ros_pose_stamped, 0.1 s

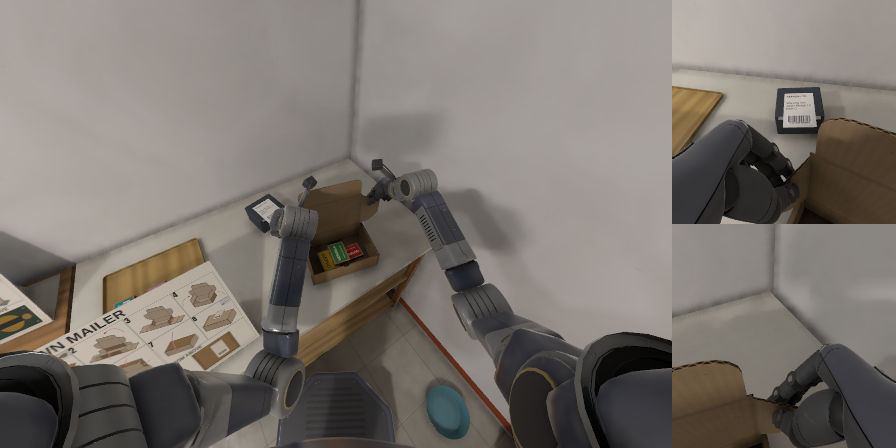R 651 -133 191, 10 49 -87, 94 -32 -8, 0, tips 12 40 123, 24 49 125, 6 54 125, -10 43 56, -22 42 51. L 554 104 191, 42 -28 -86, -43 -90 8, 0, tips 17 -40 123, 21 -54 126, 4 -51 124, -12 -46 120, -28 -50 109. Base. Camera 110 -4 725, 64 -2 -77, -3 -100 0
right_pose: {position: {x: 0.6512, y: -0.1333, z: 0.1908}, orientation: {x: -0.791, y: -0.554, z: -0.187, w: 0.180}}
right_gripper: {position: 0.0000}
right_thumb: {thumb_x: 0.0122, thumb_y: 0.0404, thumb_z: 0.1233}
right_index: {index_x: 0.0242, index_y: 0.0493, index_z: 0.1254}
right_middle: {middle_x: 0.0060, middle_y: 0.0540, middle_z: 0.1252}
right_ring: {ring_x: -0.0101, ring_y: 0.0432, ring_z: 0.0559}
right_little: {little_x: -0.0218, little_y: 0.0415, little_z: 0.0511}
left_pose: {position: {x: 0.5540, y: 0.1045, z: 0.1905}, orientation: {x: 0.944, y: -0.204, z: 0.242, w: 0.096}}
left_gripper: {position: 0.0000}
left_thumb: {thumb_x: 0.0169, thumb_y: -0.0402, thumb_z: 0.1234}
left_index: {index_x: 0.0213, index_y: -0.0543, index_z: 0.1257}
left_middle: {middle_x: 0.0039, middle_y: -0.0506, middle_z: 0.1236}
left_ring: {ring_x: -0.0115, ring_y: -0.0465, ring_z: 0.1198}
left_little: {little_x: -0.0276, little_y: -0.0500, little_z: 0.1094}
base: {forward: 0.0000, left: 0.0000, turn_left: 0.000}

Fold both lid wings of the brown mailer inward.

right_pose: {position: {x: 0.6389, y: -0.1199, z: 0.1865}, orientation: {x: -0.823, y: -0.489, z: -0.198, w: 0.210}}
right_thumb: {thumb_x: 0.0212, thumb_y: 0.0710, thumb_z: 0.1075}
right_index: {index_x: 0.0187, index_y: 0.0340, index_z: 0.1173}
right_middle: {middle_x: 0.0046, middle_y: 0.0363, middle_z: 0.1152}
right_ring: {ring_x: -0.0102, ring_y: 0.0435, ring_z: 0.0557}
right_little: {little_x: -0.0212, little_y: 0.0407, little_z: 0.0520}
left_pose: {position: {x: 0.5523, y: 0.0867, z: 0.1875}, orientation: {x: 0.949, y: -0.133, z: 0.262, w: 0.115}}
left_thumb: {thumb_x: 0.0179, thumb_y: -0.0682, thumb_z: 0.1094}
left_index: {index_x: 0.0193, index_y: -0.0353, index_z: 0.1167}
left_middle: {middle_x: 0.0049, middle_y: -0.0452, middle_z: 0.1208}
left_ring: {ring_x: -0.0117, ring_y: -0.0469, ring_z: 0.1195}
left_little: {little_x: -0.0275, little_y: -0.0499, little_z: 0.1094}
base: {forward: -0.0001, left: 0.0001, turn_left: 0.000}
